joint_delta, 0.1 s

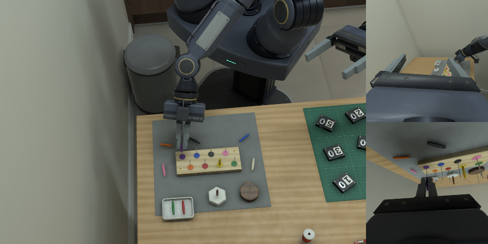R joints -79 85 -63 105 132 32 -88, 525 109 65, 66 32 -68, -44 90 0, 6. L joints 54 -16 -25 130 71 89 22, 284 373 344, 93 -36 -7, -36 -84 -40, 110. Torso joints 498. Camera 987 503 1159, -41 -34 -85, -57 82 -5

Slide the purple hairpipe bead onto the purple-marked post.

R505532502494530512486499
